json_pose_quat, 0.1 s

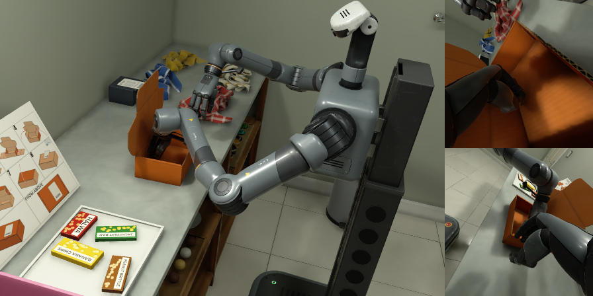R 520 -151 936, -1 -1 -100, 20 98 -1, 34, tips 17 22 123, 26 72 125, 6 72 124, -15 72 121. L 624 36 828, 30 9 -95, -17 99 4, 0, tips 16 -40 122, 24 -51 125, 6 -50 125, -13 -51 121. Base. Camera 85 1368 1723, 20 -84 -51, -95 -29 11
{"right": {"position": [0.520, -0.151, 0.936], "rotation": [0.004, -0.102, -0.995, 0.005], "gripper": 0.034, "thumb": [0.017, 0.022, 0.123], "index": [0.026, 0.072, 0.125], "middle": [0.006, 0.072, 0.124], "ring": [-0.015, 0.072, 0.121]}, "left": {"position": [0.624, 0.036, 0.828], "rotation": [0.156, -0.080, 0.984, 0.034], "gripper": 0.000, "thumb": [0.016, -0.040, 0.122], "index": [0.024, -0.051, 0.125], "middle": [0.006, -0.050, 0.125], "ring": [-0.013, -0.051, 0.121]}, "base": [0.000, 0.000, 0.000]}

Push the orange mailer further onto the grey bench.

{"right": {"position": [0.519, -0.151, 0.936], "thumb": [0.017, 0.021, 0.124]}, "left": {"position": [0.623, 0.036, 0.828], "gripper": 0.001, "thumb": [0.017, -0.043, 0.122], "index": [0.024, -0.049, 0.124], "middle": [0.006, -0.050, 0.124]}, "base": [0.001, 0.000, 0.000]}
